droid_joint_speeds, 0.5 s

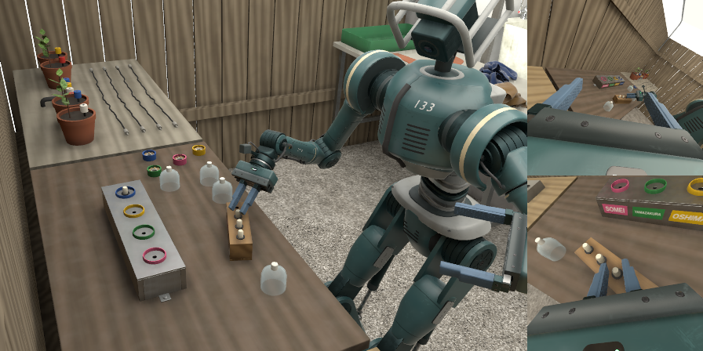R joints 5 25 -11 123 -144 67 -6, 480 -159 81, 67 43 -60, 53 -84 -1, 25. L joints -9 53 55 103 -51 82 -28, 368 434 359, 63 -78 -7, -72 -61 32, 110. Torso joints 399. Base. Camera 925 881 825, -39 -78 -50, -90 42 4

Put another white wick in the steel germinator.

[-0.02, 0.00, 0.00, -0.01, -0.01, -0.03, -0.01, 0.92, 0.00, 0.00, 0.00, 0.00, 0.00, 0.00, 0.00, 0.00, 0.000, 0.000, 0.000, 0.000]
